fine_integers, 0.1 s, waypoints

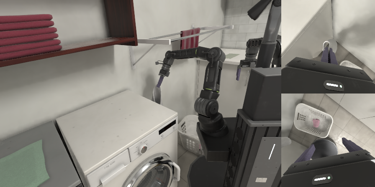R 433 -198 898, 0 0 -100, 0 -100 0, 110. L 414 481 883, -8 40 -91, 94 -27 -20, 4. Camera -745 458 1377, 89 14 -43, 11 -99 -10
43349,-19763,89778,31411,7,4,11000,41351,48116,88308,-22296,-16147,-2422,411

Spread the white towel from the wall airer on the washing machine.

43277,-19752,89789,31414,7,19,11000,41342,48224,88272,-22302,-16094,-2432,653
